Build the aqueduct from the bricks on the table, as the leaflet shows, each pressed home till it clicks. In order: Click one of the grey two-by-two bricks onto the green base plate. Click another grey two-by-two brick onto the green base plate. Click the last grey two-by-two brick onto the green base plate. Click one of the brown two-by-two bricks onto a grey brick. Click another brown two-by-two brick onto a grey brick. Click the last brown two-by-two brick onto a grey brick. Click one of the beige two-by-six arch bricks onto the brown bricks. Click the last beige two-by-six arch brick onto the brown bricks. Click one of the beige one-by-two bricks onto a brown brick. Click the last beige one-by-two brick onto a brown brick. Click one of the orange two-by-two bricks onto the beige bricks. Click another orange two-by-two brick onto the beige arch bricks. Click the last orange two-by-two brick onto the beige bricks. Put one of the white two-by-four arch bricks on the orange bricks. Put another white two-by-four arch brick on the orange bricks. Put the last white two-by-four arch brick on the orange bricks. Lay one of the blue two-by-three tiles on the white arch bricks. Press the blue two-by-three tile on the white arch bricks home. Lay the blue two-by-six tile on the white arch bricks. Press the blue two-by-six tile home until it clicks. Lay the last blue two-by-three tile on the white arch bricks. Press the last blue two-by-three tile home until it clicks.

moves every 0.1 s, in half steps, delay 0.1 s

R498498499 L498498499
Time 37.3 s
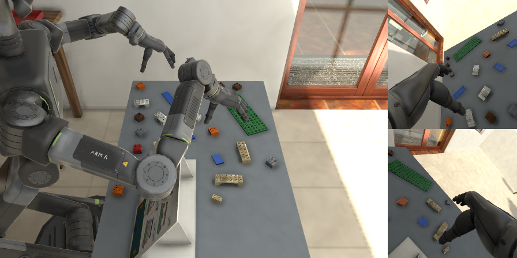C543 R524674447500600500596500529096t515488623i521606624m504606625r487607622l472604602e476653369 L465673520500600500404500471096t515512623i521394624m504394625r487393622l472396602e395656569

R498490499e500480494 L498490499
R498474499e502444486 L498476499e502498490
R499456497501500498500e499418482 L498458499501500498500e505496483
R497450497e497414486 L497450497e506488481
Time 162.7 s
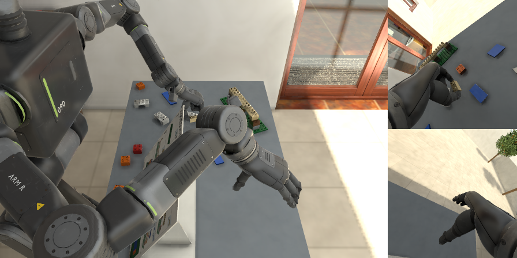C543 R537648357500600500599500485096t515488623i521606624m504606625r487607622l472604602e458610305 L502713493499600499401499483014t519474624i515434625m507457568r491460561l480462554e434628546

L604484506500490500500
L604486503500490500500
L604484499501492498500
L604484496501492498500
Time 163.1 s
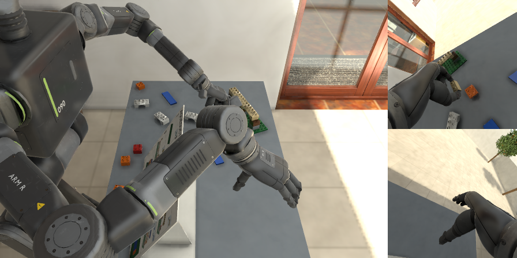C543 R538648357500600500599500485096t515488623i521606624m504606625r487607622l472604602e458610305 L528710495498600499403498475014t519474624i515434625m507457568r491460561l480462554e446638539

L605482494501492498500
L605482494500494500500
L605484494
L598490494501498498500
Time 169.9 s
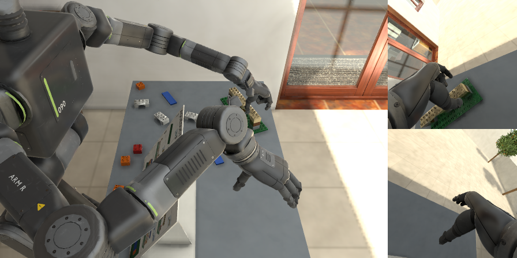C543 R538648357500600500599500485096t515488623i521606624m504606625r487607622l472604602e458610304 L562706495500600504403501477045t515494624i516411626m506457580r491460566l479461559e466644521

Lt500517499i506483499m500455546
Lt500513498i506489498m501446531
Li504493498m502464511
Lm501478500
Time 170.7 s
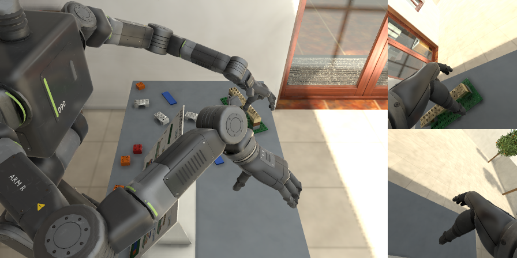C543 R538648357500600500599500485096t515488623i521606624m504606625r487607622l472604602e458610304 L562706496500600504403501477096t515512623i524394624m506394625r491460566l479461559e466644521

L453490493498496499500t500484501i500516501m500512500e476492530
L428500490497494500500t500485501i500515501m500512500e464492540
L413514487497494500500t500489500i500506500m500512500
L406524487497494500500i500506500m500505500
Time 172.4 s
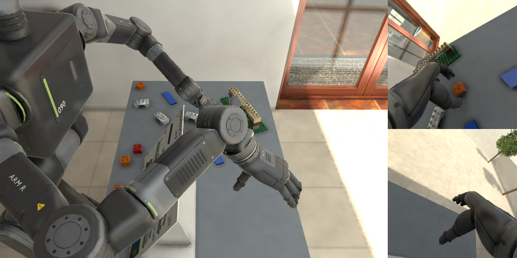C543 R538648357500600500599500485096t515488623i521606624m504606625r487607622l472604602e458610305 L520721489500600500406500466061t515491624i524415625m506414625r490460566l478460559e445646535

L497528498t500495500i500502500m500502500
L497524498t501486498i500506499m500506498r500499498l501500498
Lt500498500i500504500m500504500r500499500l501501500
L497502500t500499500r500500501
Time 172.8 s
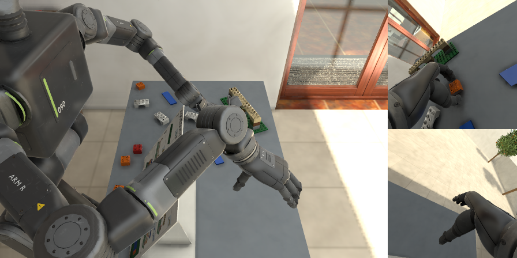C543 R538648357500600500599500485096t515488623i521606624m504606625r487607622l472604602e458610305 L519727489499600500406499465040t516479624i524424625m506423624r490460565l479460558e445648533

Lt500496500i500502500m500502500r500500501l500500501
Lt501483497i499507499m500507498r500500497l500499498
Lt499500500i500502500m500503500r500501500l500500501
Lt499504501i500503501m500506501r500500501l500500501
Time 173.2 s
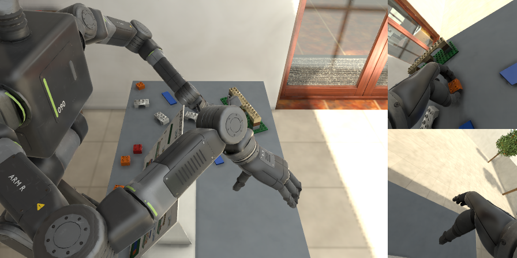C543 R538648357500600500599500485096t515488623i521606624m504606625r487607622l472604602e458610305 L519727489500600500406500465028t516472623i523429625m506428624r490460564l479460558e445648533

L500498497t500494499i500503500m500503500r500500501l500500501
Lt502478494i499509498m500508497r500500497l500500497
Lt503469489i499514495m500512494r500500497l501500497
Lt502473490m499514494r500500497
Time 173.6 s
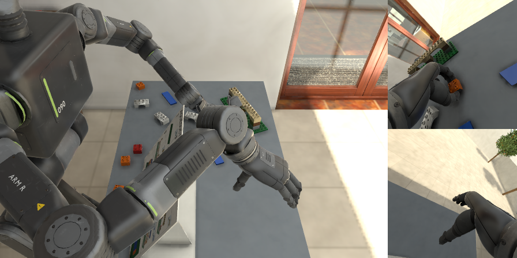C543 R538648357500600500599500485096t515488623i521606624m504606625r487607622l472604602e458610305 L519727489500600500406500465027t515473624i523430625m506430625r490460565l478461559e445649533

Lt502473491i498516496m499514495r500500497l501499498
Li498515496l501499498
Lt503472490r500500497l500500498
Lr500500497l500500498
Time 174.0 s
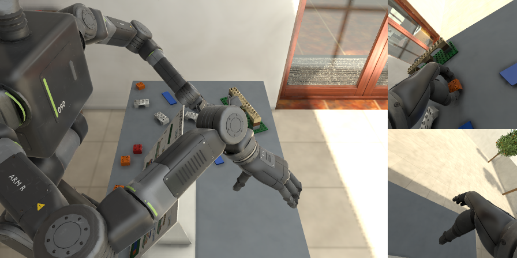C543 R538648357500600500599500485096t515488623i521606624m504606625r487607622l472604602e458610305 L519727489500600500406500465026t515472624i523431625m506431624r490460561l479460555e445649533

hold
L498498499r500499498l500499498
hold
L498494499
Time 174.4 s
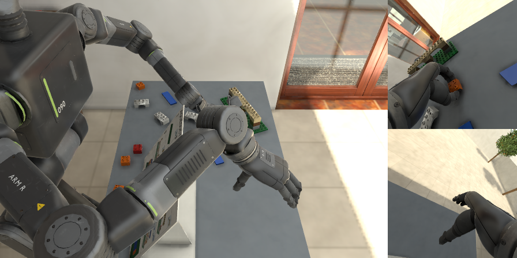C543 R538648357500600500599500485096t515488623i521606624m504606625r487607622l472604602e458610305 L519728489500600500406500465026t515472624i523431625m506431624r490459558l478459552e445649533

L497470498r500499499l500499499
L503444500
L533432506
L565438512r499499499l500500499
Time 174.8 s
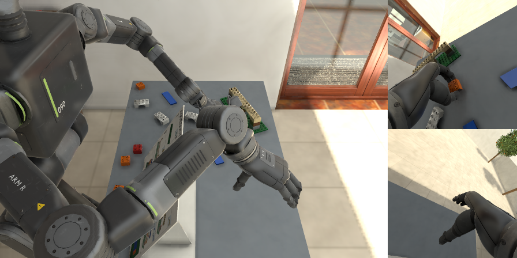C543 R537648357500600500599500485096t515488623i521606624m504606625r487607622l472604602e458610305 L522719489500600500406500465026t515472624i523431625m506431624r490459557l478458552e446645535

L590448515498500499500
L597458516
L602462516e553496467
L602466516500498500500
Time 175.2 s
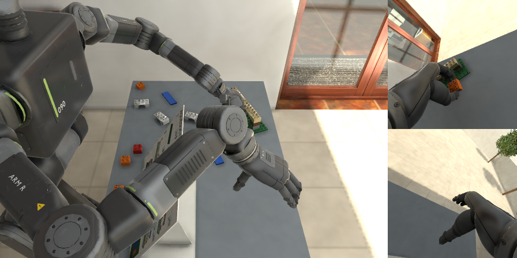C543 R538648357500600500599500485096t515488623i521606624m504606625r487607622l472604602e458610305 L540710493500600499406499465026t515472624i523431625m506431624r490458556l478458551e452644532

L594474516
L582484512498498499500
L556502508
L526518504
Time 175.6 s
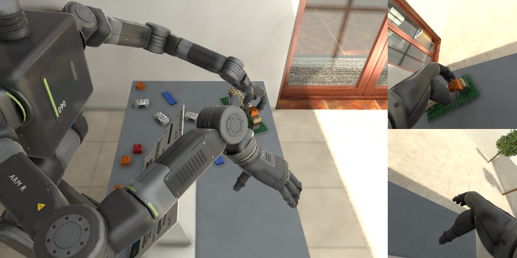C543 R538648357500600500599500485096t515488623i521606624m504606625r487607622l472604602e458610304 L560707496499600498407498464026t515472624i523431625m506431624r490458556l478458551e465645521

L506516502
hold
hold
hold
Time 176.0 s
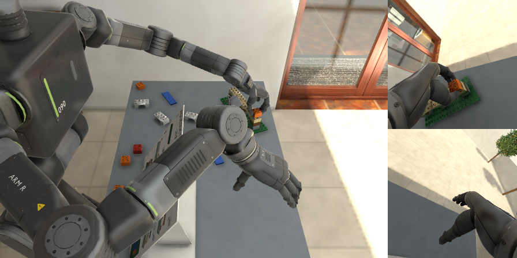C543 R537648357500600500599500485096t515488623i521606624m504606625r487607622l472604602e458610304 L561709497500600498407499464026t515472624i523431625m506431624r490458556l478458551e466646520

L498498499
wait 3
L498500499502500501500
L501502498
L501502498502500501500
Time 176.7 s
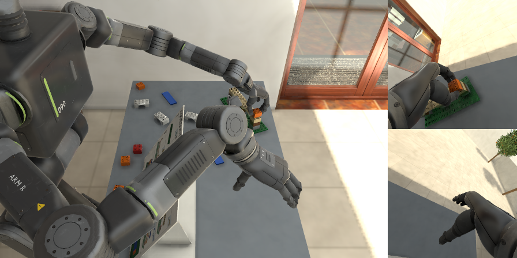C543 R538648357500600500599500485096t515488623i521606624m504606625r487607622l472604602e458610304 L561710497499600499407499464026t515472624i523431625m506431624r490458556l478458551e466646519

L498502499
L497506500
L497510500
L497512500
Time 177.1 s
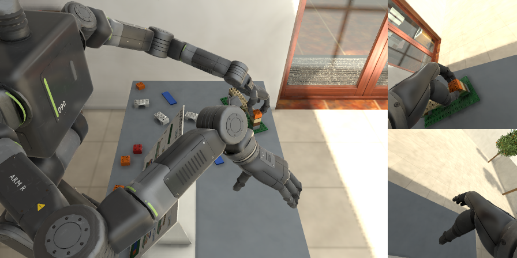C543 R538648357500600500599500485096t515488623i521606624m504606625r487607622l472604602e458610304 L561711496499600499407499464026t515472624i523431625m506431624r490458556l478458551e467646518

L497516500
L497516500
hold
hold
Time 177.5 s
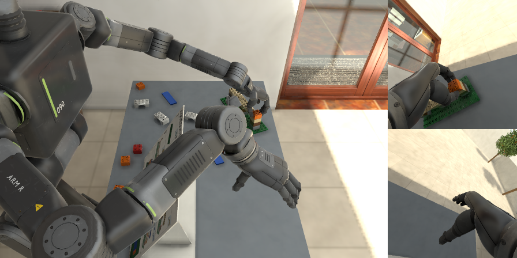C543 R537648357500600500599500485096t515488623i521606624m504606625r487607622l472604602e458610305 L562712496499600499407499464026t515472624i523432625m506432624r490458556l478458551e467647518

L496504499t502478493i499511497m500509497r500499500
L496498499t501492498i500504499m500503499
L497496500t500501500i500499500m499500500r500501500
Lt500501500m500499500r500501500
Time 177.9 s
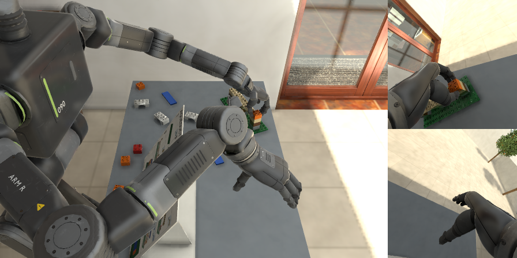C543 R538649357500600500599500485096t515488623i521606624m504606625r487607622l472604602e458610305 L561712496499600499407499464027t515473624i524431625m506431624r490457556l478458551e467647518

Lt500501500i500498500m500498500
Lt500502500i500498500m500498500
Lt500507500i500494500m500495500r500500501l500501501
Lt500513500i500489500m500489500r500502503
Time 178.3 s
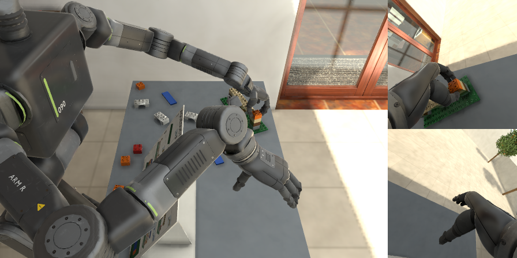C543 R538648357500600500599500485096t515488623i521606624m504606625r487607622l472604602e458610304 L561712497499600499407499464032t515476624i524428625m506428625r490458556l478459551e467647518

Lt500515500i500486500m500486500r500501506l500501504
L498492499i500491500m500491500l501501503
L497468498i500497500r500500503l501501506
L496440499500506500500r500500502
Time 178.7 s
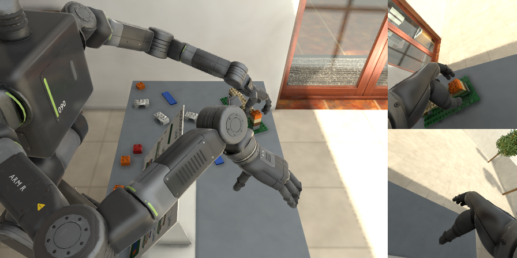C543 R538648357500600500599500485096t515488623i521606624m504606625r487607622l472604602e458610304 L561711497499600499407498464061t515491624i524415625m506415625r490460562l478460555e467646518

L484416501500528500500r500500502l501500504e487456545
L466406503500548500500r500500502
L440412504500558500500r500500502
L419428503499562502500r500500502
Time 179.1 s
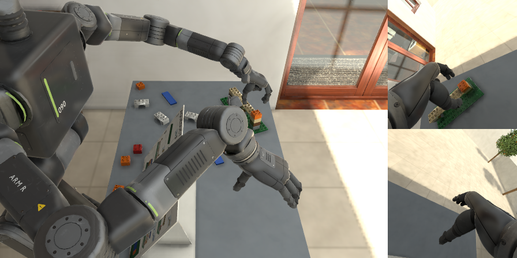C543 R538648357500600500599500485096t515488623i521606624m504606625r487607622l472604602e458610304 L555692497499600500400499492062t515492624i524415625m506415625r490460565l479461559e460636531

L404446500499562502500
L397460492499562502500
L392472486499562502500
L391478480497562500500
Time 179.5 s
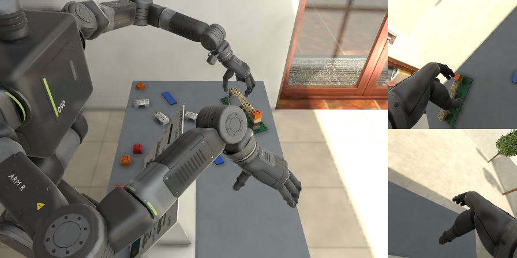C543 R537648358500600500599500485096t515488623i521606624m504606625r487607622l472604602e458610304 L537684497499600501405499531062t515492624i524415625m506415625r490460566l479461559e449626542

L392486476499562502500
L393490470499560502500
L394496466499560502500
L393498460499562502500
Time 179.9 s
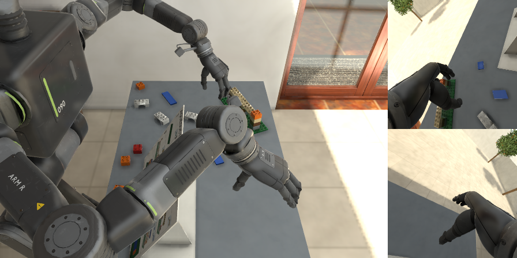C543 R538648357500600500599500485096t515488623i521606624m504606625r487607622l472604602e458610305 L514681491499600501427498569062t515492624i524415625m506415625r490460566l479461559e436614548

L397502455499562502500
L399504452497562500500
L400506448499562502500
L403506443499560502500
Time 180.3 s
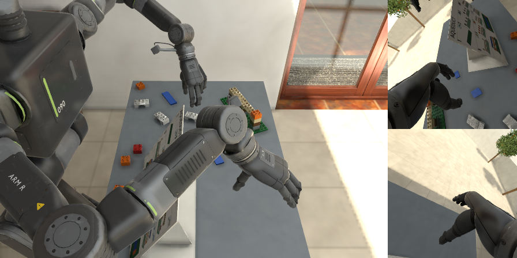C543 R538648357500600500599500485096t515488623i521606624m504606625r487607622l472604602e458610305 L493682482500600501465499593062t515492624i524415625m506415625r490460566l479461559e431607550

L406510439499560502500
L408512436499562502500
L411514431500562500500
L415514429500560500500
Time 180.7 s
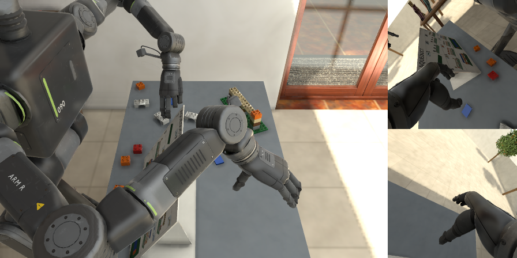C543 R537648357500600500599500485096t515488623i521606624m504606625r487607622l472604602e458610305 L472685467501600501514499599062t515492624i524415625m506415625r490460566l479461559e434614549

L419516427499560502500e550574472
L423518422499560502500
L430522420500560500500
L429524417500560500500
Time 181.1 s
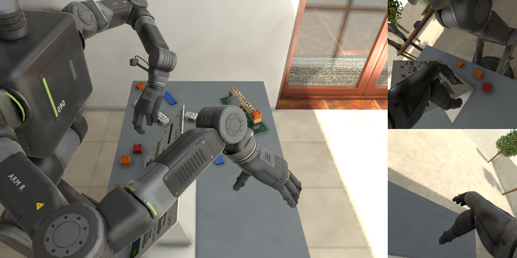C543 R537648357500600500599500485096t515488623i521606624m504606625r487607622l472604602e458610305 L458688453501600500551499586062t515492624i524415625m506415625r490460566l479461559e442626544

L435528416500558500500
L439532414502560501500
L444540413502560501500
L452546413499560502500
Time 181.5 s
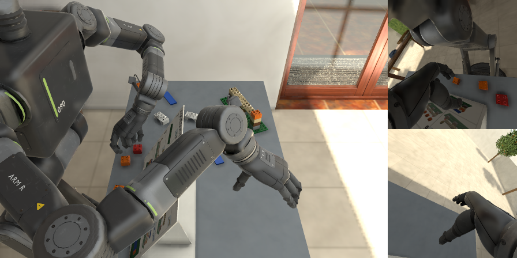C543 R538648357500600500599500485096t515488623i521606624m504606625r487607622l472604602e458610305 L443697433501600501586499551062t515492624i524415625m506415625r490460566l479461559e461653518

L460556419499560502500
L467566427500560500500
L475572445498560499500
L484574464498558499500
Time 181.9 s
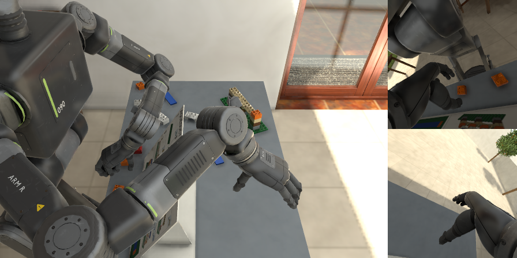C543 R538648357500600500599500485096t515488623i521606624m504606625r487607622l472604602e458610305 L437709419500600501599500514062t515492624i524415625m506415625r490460566l479461559e467663497

L493564483499546502500
L496548495499532502500
L499524502500516500500
hold
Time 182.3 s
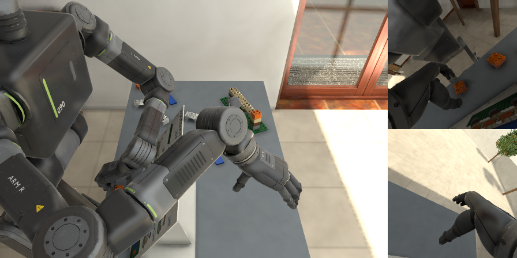C543 R538648357500600500599500485096t515488623i521606624m504606625r487607622l472604602e458610305 L436721415500600500599500484062t515492624i524415625m506415625r490460566l479461559e468667483

L499498502498500499500
hold
L499500502t500496500i500503500m500502500
L495512504500500500500t500490500i500509500m500508500
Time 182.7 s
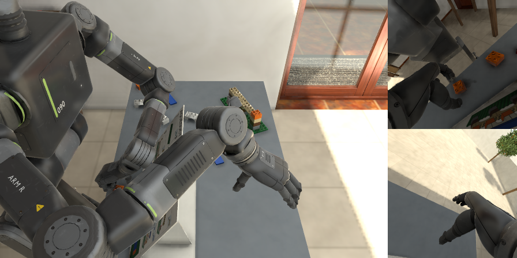C543 R538648357500600500599500485096t515488623i521606624m504606625r487607622l472604602e458610305 L436721415500600500599500483061t515491624i524416625m506415625r490460566l479461559e468667483

L493524507500502500500t500498500i500501500m500501500
L493528507t501491500i500504500m500504500r500500499l500500499
L496524505t500499500r500501500l500501500
L499514502t500496500i500505500m500504500r500500501
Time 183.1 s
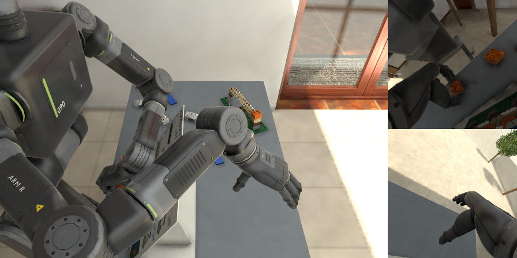C543 R537648357500600500599500485096t515488623i521606624m504606625r487607622l472604602e458610305 L435727416500600500598500482047t515483624i524422625m506421625r490460565l479461559e466668483

Lt500497500i500505500m500504500r500500501
Lt500497500m500504500
Lt500493500i500503500r500500499l500499500
Lt501482496i499509498m500508498r500500497l500499498
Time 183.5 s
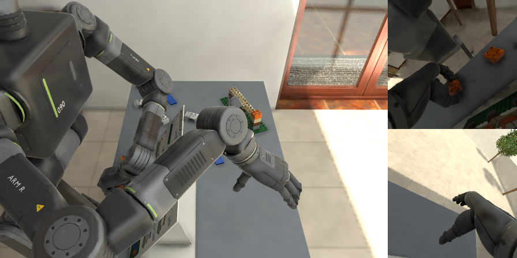C543 R538648357500600500599500485096t515488623i521606624m504606625r487607622l472604602e458610305 L435728416500600500598500482040t515480624i524426625m506425625r490460566l479461560e466668483

Lt500499500i500501500m500501500r500499500l500499500
Lt500506501i500497501r500500501l500500501
Lt500509502m501498502
Lt500505501m500499501
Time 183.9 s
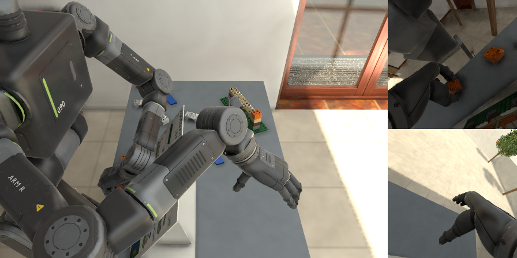C543 R538648357500600500599500485096t515488623i521606624m504606625r487607622l472604602e458610305 L435728416500600500598500482038t515479625i523426626m506426625r490460566l478461560e466668483

Lt500501500
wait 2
Lt500493500i500507500m500506500
L500498503t500488500i500512500m500512500
Lt500495499i500503499m500502499
Lt501486496i499506498m500505497r500500498l501500498
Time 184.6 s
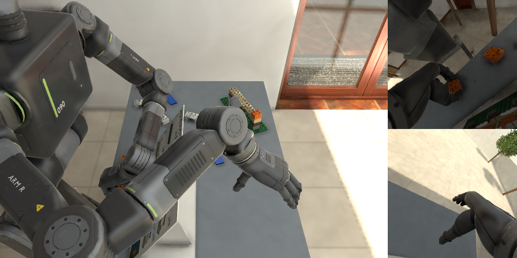C543 R538648357500600500599500485096t515488623i521606624m504606625r487607622l472604602e458610305 L435727416500600500598500482028t515475625i524433626m506432626r490460566l478461560e466668483

Lt502474491i499511496m500510495r500500497
Lt503470489i498515495m500514494r500500497l501500497
L497500500t503472490i498516495r500500497
Lt503472490m499515495r500500497l501500497
